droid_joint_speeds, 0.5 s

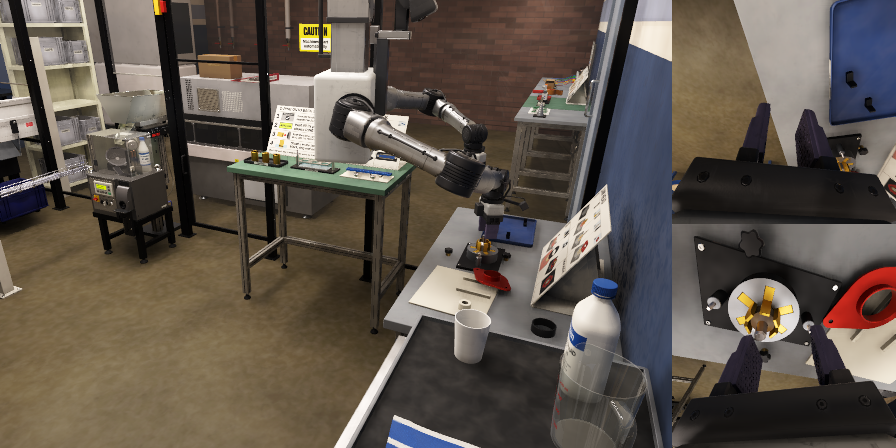R joints 75 33 -101 101 74 -75 59, 484 -128 118, 0 -1 -100, 22 -98 1, 54. L joints 78 56 -96 117 76 -78 -63, 441 259 178, 0 -1 -100, 82 -58 1, 30. Torso joints 468. Camera 276 -1651 746, -17 91 -39, 98 19 1

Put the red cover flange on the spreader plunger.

[0.01, 0.25, -0.17, -0.14, 0.02, 0.18, -1.72, 0.22, 0.00, 0.00, 0.00, 0.00, 0.00, 0.00, 0.00, 0.68, 0.002]
